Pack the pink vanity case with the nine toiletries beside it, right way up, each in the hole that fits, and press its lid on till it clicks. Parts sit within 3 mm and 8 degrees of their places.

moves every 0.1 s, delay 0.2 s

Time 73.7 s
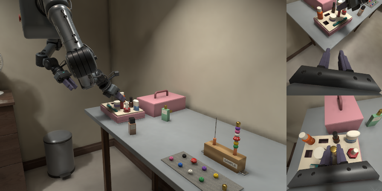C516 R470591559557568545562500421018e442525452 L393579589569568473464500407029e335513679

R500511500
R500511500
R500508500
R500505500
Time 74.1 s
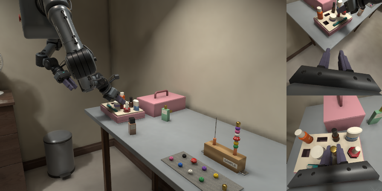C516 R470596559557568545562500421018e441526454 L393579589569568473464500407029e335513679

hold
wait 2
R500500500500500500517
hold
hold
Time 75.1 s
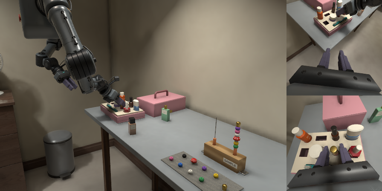C516 R470597559557568545562500421035e441526454 L393579589569568473464500407029e335513679

R500485500
R501477500
R502472499
R506473497500500500533
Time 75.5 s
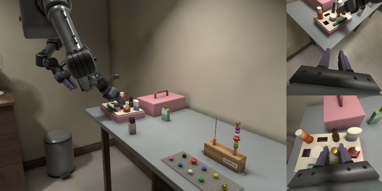C516 R470591559557568545562500421035e442525452 L393579589569568473463500407029e335513679

R514479492
R525486487
R536491482501500499500
R542495479501499498500
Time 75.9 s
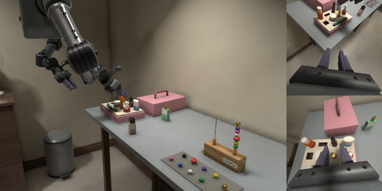C516 R476582556557568545562500421040e446517447 L392579589569568473463500407029e335513679

R544499478501499499500
R544503477501499499500
R544504477501500499500
R543505477501500499500
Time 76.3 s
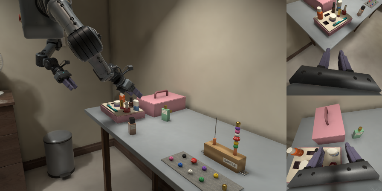C516 R495581546559566547563500422068e450505440 L393579589569568473463500407029e335513679

R543506478501499498500
R539506480501499499500
R534504483501500499500
R526504486
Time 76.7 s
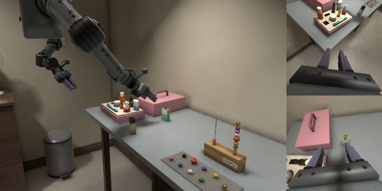C516 R513584536559564548563500423068e452500438 L393579589569568473463500407029e335513679

R517503491
R510501495
hold
hold
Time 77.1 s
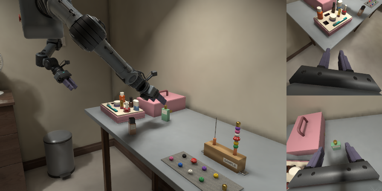C516 R522585531560564549563500422068e453499439 L393579589569568473464500407029e335513679

hold
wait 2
R500501501
hold
hold
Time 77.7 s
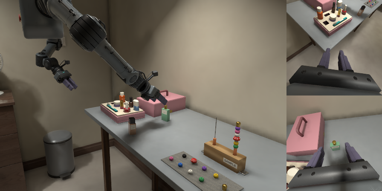C516 R522585531560564548563500422068e453499439 L393579589569568473463500407029e335513679

hold
R504508503e504504506
R508516507
R512523511
R514528512
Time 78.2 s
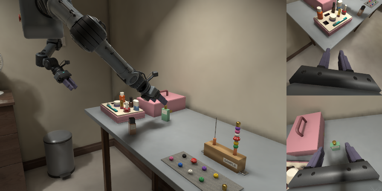C516 R523587532560564548563500422068e454502441 L392579589569568473464500407029e335513679

R513527512500499500500
R511522510
R508516507
R505511504500500500460
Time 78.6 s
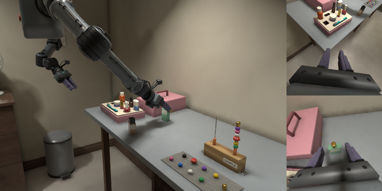C516 R529598537559564549564500423068e456511450 L393579589569568473464500407029e335513679

R503506501500501500460
R501502500500501500460
R500500500500500500500
hold
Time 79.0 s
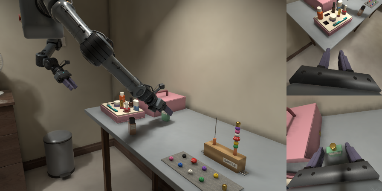C516 R531603539560564549563500423068e456513453 L393579589569568473464500407029e335513679

R500500500500500500460
R500500500500500500460
R500500500500500500490
R500500500500500500490
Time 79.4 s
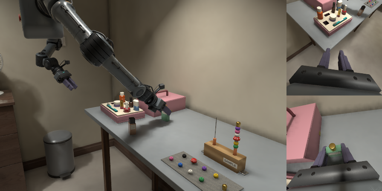C516 R531603539560563549563500423043e456513453 L393579589569568473464500407029e335513679

R500500500500500500490
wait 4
R500490500
R499479501
R496467503
R491460507
R483460513500501500500
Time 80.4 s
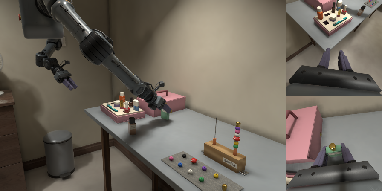C516 R530597539560564549563500423043e457509449 L393579589569568473463500407029e335513679

R476463518500502500500
R469468523501503500500
R466473525501503500500
R464479526500504500500
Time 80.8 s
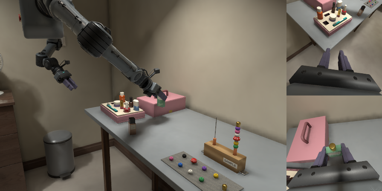C516 R522580546561564547562500421043e457504445 L393579589569568473463500407029e335513679

R462484527500504500500
R460488529500504500500
R460490529500503500500
R461493529500503499500
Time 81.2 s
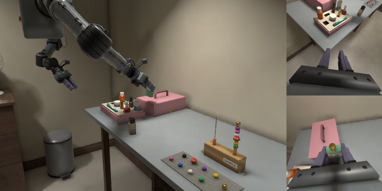C516 R506571557563564544557500418043e456510449 L393579589569568473463500407029e335513679

R461497529500504499500
R461504528500504500500
R464511526500504500500
R471520521
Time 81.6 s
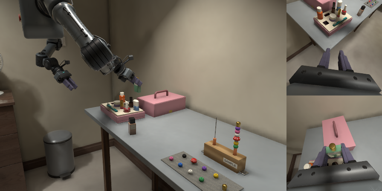C516 R488569570566564541553500415043e456523465 L393579589569568473464500407029e335513679

R479528516500502499500
R487531509e491514518
R493530504500501500500e492508507
R498523501e494504501
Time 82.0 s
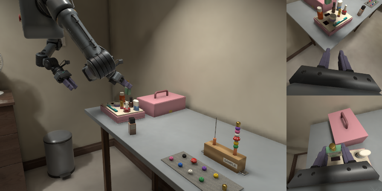C516 R476579579567563538550500413043e454531480 L392579589569568473464500407029e335513679

R499515500
R500507500
R500502500
hold
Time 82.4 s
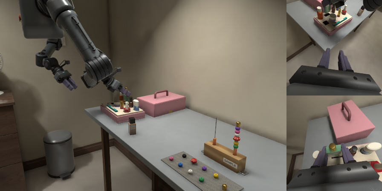C516 R475588580568563538549500413043e452533481 L393579589569568473464500407029e335513679

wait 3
R501499500
hold
R501499500
hold
hold
R500503500
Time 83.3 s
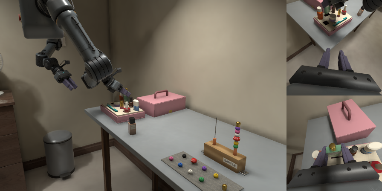C516 R476587580567563538549500413043e452533481 L393579589569568473464500407029e335513679

R500506499
R500507499
R500506500
R500506500
R500508500
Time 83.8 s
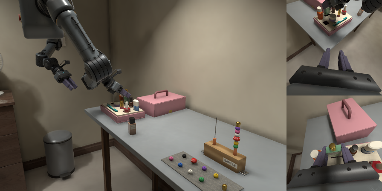C516 R476590579567563538549500413043e451533480 L392579589569568473464500407029e335513679

R500510500
R500511500
R500512500
R499511500
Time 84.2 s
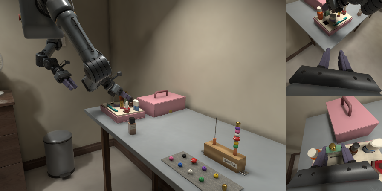C516 R476594580568563538549500413043e450534481 L393579589569568473464500407029e335513679

R499508500
R500505500
hold
hold
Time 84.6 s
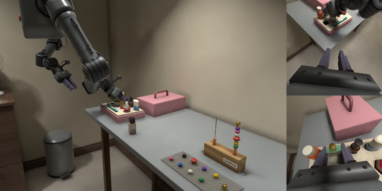C516 R475598580567563538549500413043e449535481 L392579589569568473464500407029e335513679

R500500500
hold
R500500501500500500510
R500500500500500500508
R500500500
hold
R499498500
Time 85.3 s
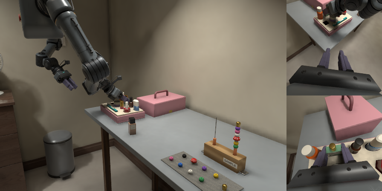C516 R476599580567563538549500413051e449535481 L393579589569568473464500407029e335513679

R498490499
R497480497
R496472494
R496469491
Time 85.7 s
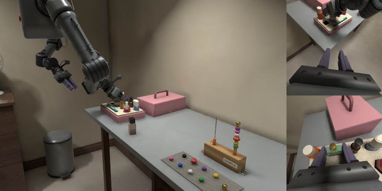C516 R475596579567563538549500413051e450534480 L392579589569568473463500407029e335513679

R501472483500500500503
R509478474500501500500
R517486463500503500500
R521494456500504501500
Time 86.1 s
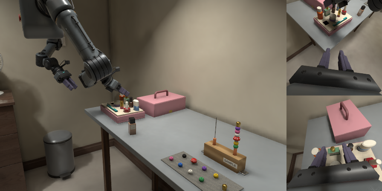C516 R474583574567564538549500413051e453529473 L392579589569568473463500407029e335513679

R520500451500504501500
R517502450499504501500
R512504449499504501500
R507504448500504501500
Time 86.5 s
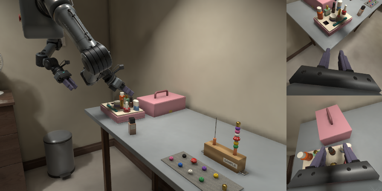C516 R482581553569565534544500410054e454517455 L393579589569568473463500407029e335513679

R502504448500504501500e495468468
R498504447499504501500
R496504448499505501500
R492504448500505501500
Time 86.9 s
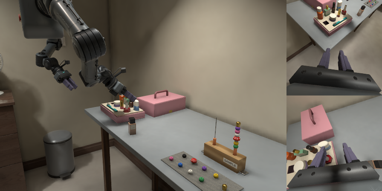C516 R484582531569566529539500408054e451503440 L393579589569568473463500407029e335513679

R490504449500504501500
R489503450499504501500
R490502457499503501500
R492502466500502501500
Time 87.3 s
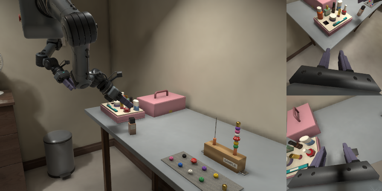C516 R480584508570567524532500405054e446491430 L393579589569568473463500407029e335513679

R494502476
R496501485
R498501493
hold
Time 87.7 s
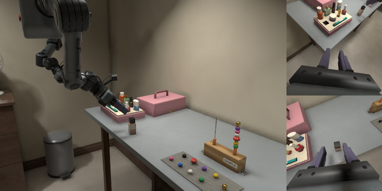C516 R477585494570568522530501405054e444485427 L393579589569568473463500407029e335513679

hold
hold
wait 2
R505508501
R510517503
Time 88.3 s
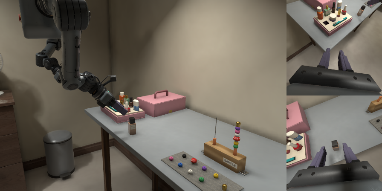C516 R476585493570568522530500405054e443485427 L393579589569568473464500407029e335513679

R514525505
R516529506
R515528505
R513523504
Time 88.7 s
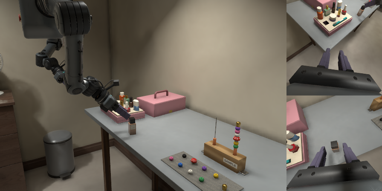C516 R481593495570568522530500405054e445492430 L393579589569568473464500407029e335513679

R509516503
R506511502499500500460
R503506500499500500460
R501502500500500500460
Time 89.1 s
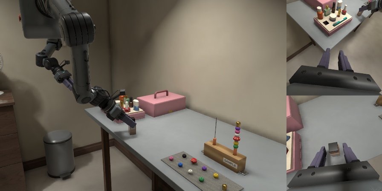C516 R486602496570568522530500405054e446497433 L393579589569568473464500407029e335513679

hold
R500500500500500500461
hold
hold
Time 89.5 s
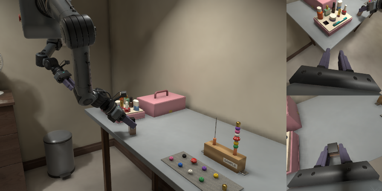C516 R487603496570568522530500405029e446498433 L393579589569568473464500407029e335513679

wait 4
R500490501
R499479503500499500500
R496470512500498500500
R493466523500495500500
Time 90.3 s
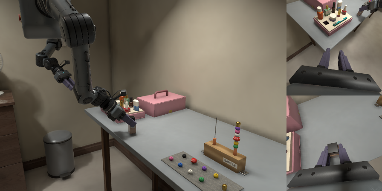C516 R487599497570568522530500405029e446495432 L392579589569568473464500407029e335513679

R490470531500490500500
R489477533500484500500
R490481531501482500500
R490484529501482500500
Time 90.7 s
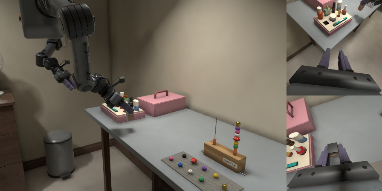C516 R483586509566568532544499410029e446489430 L392579589569568473464500407029e335513679

R489486530500481500500
R488487531500481500500
R489488530500482500500
R489488529501482500500
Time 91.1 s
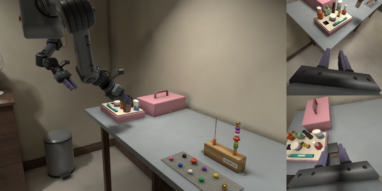C516 R478580522555568549567499426029e447485429 L393579589569568473464500407029e335513679

R489488529500481500500
R487489530500481501500
R488489530500482501500e509499505
R488489529500482500500e511500507
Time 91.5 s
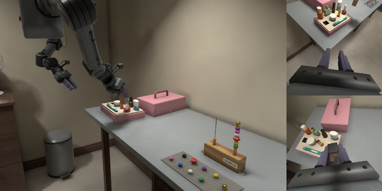C516 R474575534541568561583499445029e448483429 L393579589569568473464500407029e335513679

R488489529500482500500
R487489529500482500500
R487490529500482500500
R488490529500482500500
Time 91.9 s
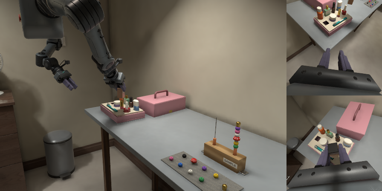C516 R468570549520568570596500473029e454484433 L393579589569568473464500407029e335513679

R488491529500482501500
R488492529500481501500
R487494529500481500500
R487496529500482500500
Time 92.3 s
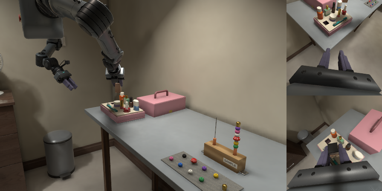C516 R463566561499568573600500501029e461489441 L393579589569568473464500407029e335513679

R487499529500482500500
R487502529500482500500
R487508528500482500500
R488515526500483500500
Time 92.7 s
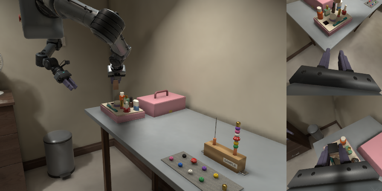C516 R457566574479568570596500528029e470495454 L393579589569568473464500407029e335513679

R490526523500486500500e512515537
R492535520500490500500e507517534
R495537513500495500500e501517524
R497534505
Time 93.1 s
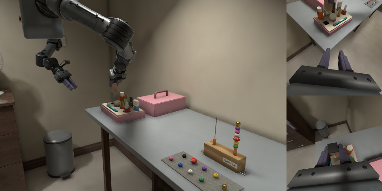C516 R453577585465568564588500548029e475502470 L393579589569568473464500407029e335513679

R499524501
R500515500
R501507500
hold
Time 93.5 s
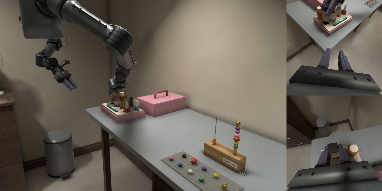C516 R452588587464568564587500549029e474507475 L392579589569568473464500407029e335513679

hold
R500502500
R500505500
R500507500
R500507500
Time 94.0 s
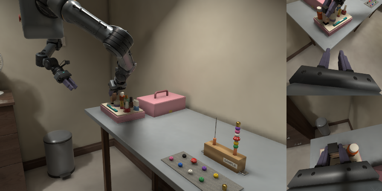C516 R452589587464568564587500549029e474508475 L393579589569568473464500407029e335513679

R500507500
R500507500
R501508500
R500510500
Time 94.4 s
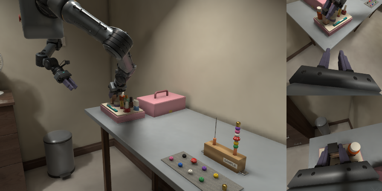C516 R452593587464568564587500549029e473509476 L393579589569568473464500407029e335513679

R500510500
R500509500
R500507500
R500505500
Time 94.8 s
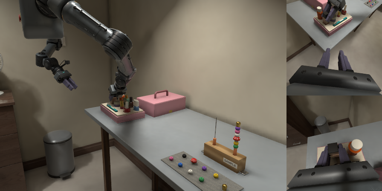C516 R452597587464568564587500549029e472511477 L392579589569568473464500407029e335513679

hold
hold
hold
hold
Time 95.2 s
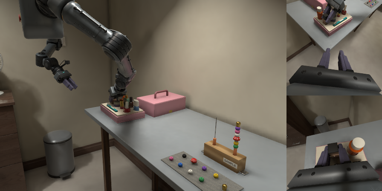C516 R452598587464568564587500549029e472512478 L393579589569568473463500407029e335513679

R500501500500500500513
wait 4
R500500500
R500494500
R500482500
